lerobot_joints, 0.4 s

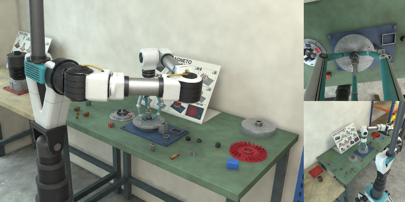R joints 89 46 -84 110 -92 94 6, 457 -124 61, 0 0 -100, -53 -85 0, 33, tips 0 -22 199, 20 12 199, -20 12 199. Torso joints 313. Base. Camera -632 -1268 791, 64 66 -38, 72 -69 1
{"j1.pos": 89.1, "j2.pos": 45.6, "j3.pos": -83.7, "j4.pos": 110.3, "j5.pos": -92.4, "j6.pos": 94.2, "j7.pos": 6.3, "grip.pos": 19, "thumb_x.pos": 0.0, "thumb_y.pos": -22.0, "thumb_z.pos": 198.7, "index_x.pos": 19.9, "index_y.pos": 11.9, "index_z.pos": 199.1, "middle_x.pos": -19.8, "middle_y.pos": 11.9, "middle_z.pos": 199.2, "t1.pos": 312.8, "forward.pos": 0.0, "left.pos": 0.0, "turn_left.pos": 0.0}

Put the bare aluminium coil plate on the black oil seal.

{"j1.pos": 95.1, "j2.pos": 43.9, "j3.pos": -79.7, "j4.pos": 108.9, "j5.pos": -85.9, "j6.pos": 100.5, "j7.pos": 6.6, "grip.pos": 39, "thumb_x.pos": 0.0, "thumb_y.pos": -41.3, "thumb_z.pos": 198.7, "index_x.pos": 35.7, "index_y.pos": 21.0, "index_z.pos": 199.1, "middle_x.pos": -36.0, "middle_y.pos": 20.9, "middle_z.pos": 199.2, "t1.pos": 313.0, "forward.pos": 0.1, "left.pos": 0.0, "turn_left.pos": 0.0}
